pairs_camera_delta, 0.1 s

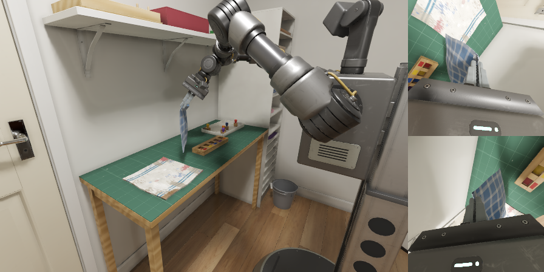R -87 -210 1094, -58 76 30, 81 56 17, 2. L -93 -140 896, -59 75 30, -80 -57 -17, 3. Base. Camera 1263, 0 -94 -34

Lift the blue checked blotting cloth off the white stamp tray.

R: position x=-25 y=-1 z=-7 rotation rx=-0.2 ry=-5.0 rz=-0.7 grip=-1 | L: position x=-7 y=+1 z=-12 rotation rx=-0.2 ry=-5.1 rz=-1.0 grip=+3 | base forward=+0 left=+0 turn_left=+0.0
